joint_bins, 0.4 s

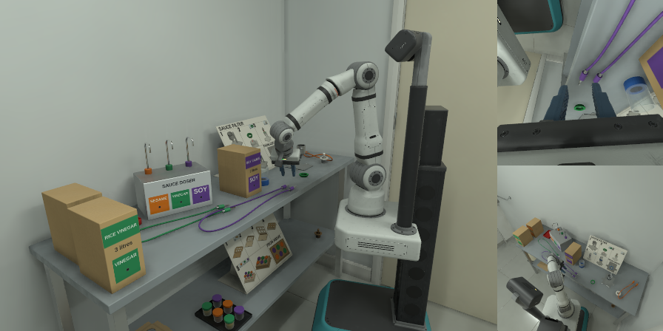R joints -33 2 124 -26 73 133, 373 90 933, -1 -50 -87, 100 2 -2, 34. Torso joints 350. Base. Camera 91 1397 1370, 32 -90 -29, -95 -32 -4

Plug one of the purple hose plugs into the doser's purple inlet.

159 147 128 130 121 156 80 128 128 128 128
